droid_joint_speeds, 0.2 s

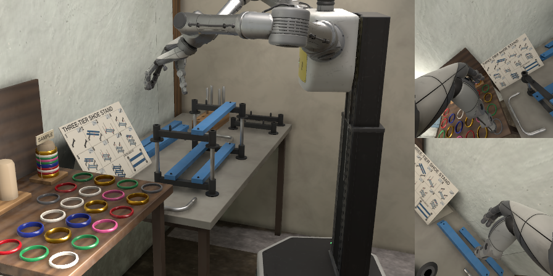R joints 106 78 -122 119 52 -42 84, 658 -324 384, 0 0 -100, 100 -2 0, 61, tips 12 12 134, 25 90 135, 7 89 135, -11 44 71. L joints 72 90 -67 110 -97 50 -151, 595 321 434, 7 -2 -100, -97 25 -7, 104, tips 9 10 133, 25 -112 135, 6 -113 135, -11 -113 131. Torso joints 741. Base. Camera 356 2009 809, 6 -95 -31, -100 -7 0

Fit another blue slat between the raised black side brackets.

[-0.45, -0.25, 0.03, -0.37, -0.34, -0.15, 0.74, 0.41, 0.000, 0.000, 0.000, 0.000, 0.000, 0.000, 0.000, 0.000, 0.000, 0.000, 0.000, 0.000, 0.00, 0.00, 0.00, 0.00, 0.00, 0.00, 0.00, 0.00, 0.000, 0.000, 0.000, 0.000, 0.000, 0.000, 0.000, 0.000, 0.000, 0.000, 0.000, 0.000, 0.001, 0.000, 0.000, 0.00]
